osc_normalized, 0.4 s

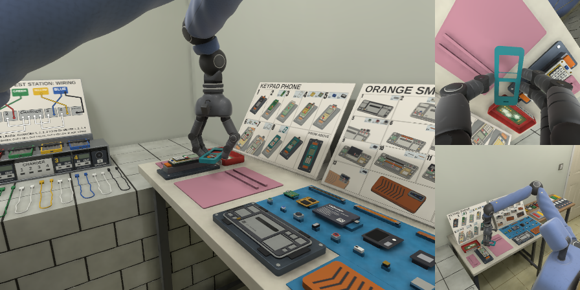R 724 -55 74, -1 2 -100, -49 87 2, 46, tips 0 -35 176, 15 34 178, -15 33 178. Base. Camera 210 -685 303, 62 74 -25, 76 -65 -3

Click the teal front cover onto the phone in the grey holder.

[-0.134, 0.366, 0.005, 0.002, 0.005, -0.740, 0.59, 0.000, 0.000, 0.000, 0.000, 0.000, 0.000, 0.000, 0.000, 0.000, 0.000, 0.000, 0.000]
